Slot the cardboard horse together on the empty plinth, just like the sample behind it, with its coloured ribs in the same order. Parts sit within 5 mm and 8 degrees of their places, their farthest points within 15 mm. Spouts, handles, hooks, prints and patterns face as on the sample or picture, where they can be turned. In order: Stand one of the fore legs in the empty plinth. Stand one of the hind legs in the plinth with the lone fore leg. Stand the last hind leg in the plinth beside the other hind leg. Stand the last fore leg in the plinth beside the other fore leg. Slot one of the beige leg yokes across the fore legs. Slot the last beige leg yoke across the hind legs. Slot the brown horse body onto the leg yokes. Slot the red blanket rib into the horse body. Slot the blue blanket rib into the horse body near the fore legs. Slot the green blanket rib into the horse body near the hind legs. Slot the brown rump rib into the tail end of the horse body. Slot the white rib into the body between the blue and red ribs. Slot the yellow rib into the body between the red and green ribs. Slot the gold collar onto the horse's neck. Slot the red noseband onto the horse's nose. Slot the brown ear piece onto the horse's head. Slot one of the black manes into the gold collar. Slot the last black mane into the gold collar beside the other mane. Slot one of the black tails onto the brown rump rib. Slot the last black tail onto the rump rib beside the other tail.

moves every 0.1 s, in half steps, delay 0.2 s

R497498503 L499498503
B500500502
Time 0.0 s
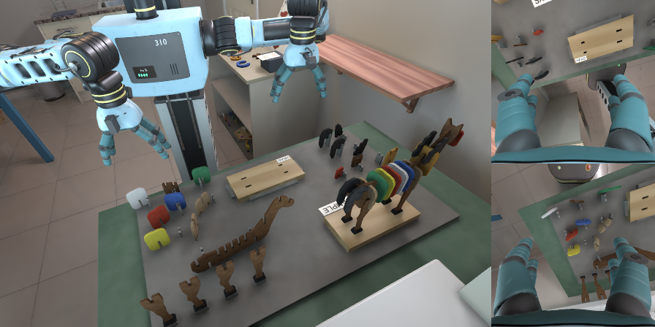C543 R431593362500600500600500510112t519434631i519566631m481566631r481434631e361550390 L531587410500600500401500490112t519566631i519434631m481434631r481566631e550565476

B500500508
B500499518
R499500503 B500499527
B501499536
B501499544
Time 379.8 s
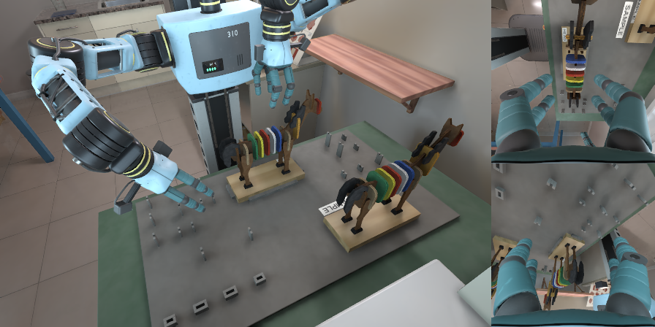C543 R459603341524590536416500555112t518433631i519566631m481566631r481433631e400547383 L515579398492600496542499409059t519538631i519462631m481463631r481538631e570531453

L623468579498498507500e570530616
L623468579497496505500
L623468579497496505500
L623468579497498505500
L623474579498498507500
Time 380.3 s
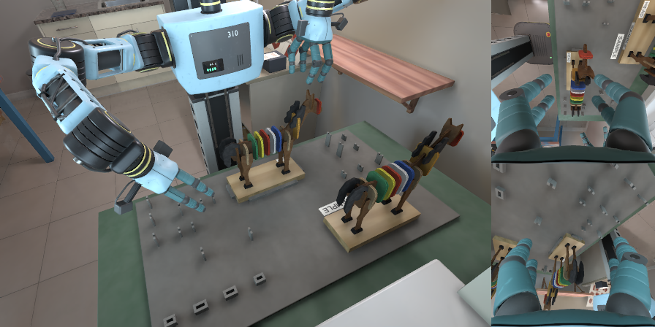C543 R459603341523590536416500555112t518433631i519566631m481566631r481433631e400547383 L538573412488599493544499410059t519538631i519462631m481462631r481538631e587536475

L623484579500498506500
L618514574500496506500
L607544567499498504500
L580574551499498503500
L552588535
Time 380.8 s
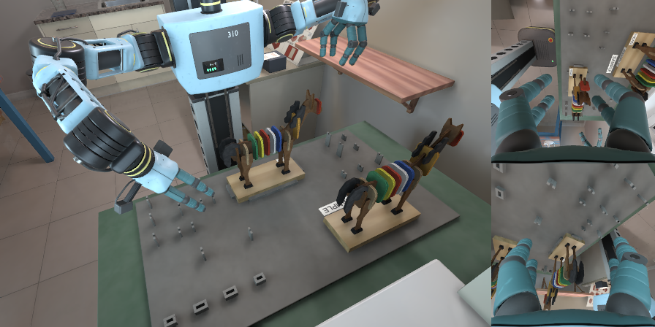C543 R459602341523590536416500555112t518433631i519566631m481566631r481433631e400547383 L562570427483598491545500411059t519538631i519462631m481462631r481538631e593547496

L528584520
L512566511
L502540506
L499520503
hold
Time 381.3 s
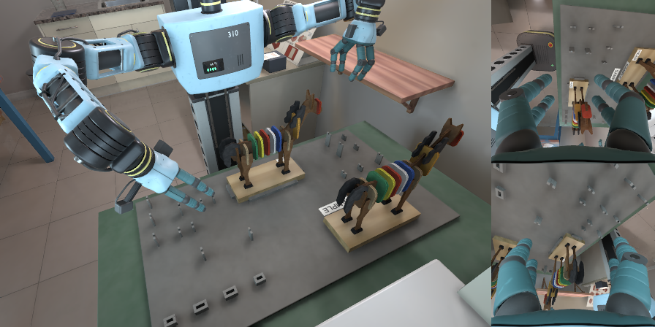C543 R459602341523590536416500555112t518433631i519566631m481566631r481433631e400547383 L571585433482598490546500411059t519538631i519462631m481462631r481538631e594557508

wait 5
L496498501
hold
hold
hold
hold
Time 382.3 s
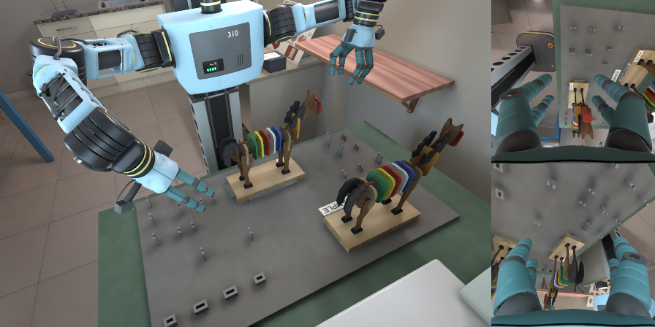C543 R459602341523590536416500555112t518433631i519566631m481566631r481433631e400547383 L570587433482598490546500411059t519538631i519462631m481462631r481538631e594558509

hold
hold
hold
hold
hold
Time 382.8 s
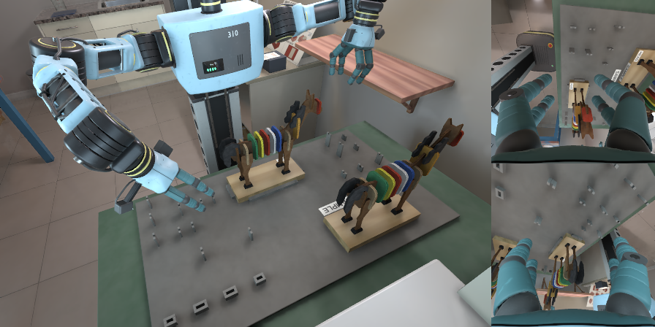C543 R459602341523590536416500555112t518433631i519566631m481566631r481433631e400547383 L570587433482598490546500411059t519538631i519462631m481462631r481538631e594558509

hold
hold
hold
hold
hold
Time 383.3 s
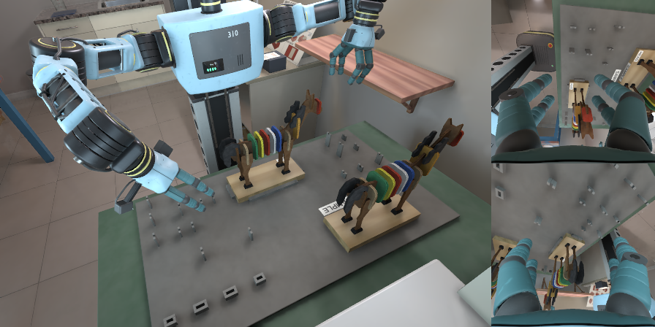C543 R459602341523590536416500555112t518433631i519566631m481566631r481433631e400547383 L570587433482598490546500411059t519538631i519462631m481462631r481538631e594558509

done
